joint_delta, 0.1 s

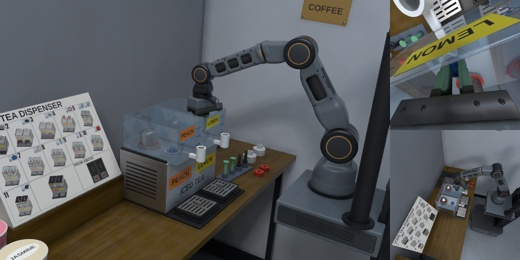R joints -9 24 91 0 65 -156, 536 80 255, 0 0 -100, 26 97 0, 15. Torso joints 468. Base. Camera -188 1323 733, 49 -81 -33, -85 -53 6

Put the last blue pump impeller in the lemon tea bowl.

R503516501500482498485 B500500500
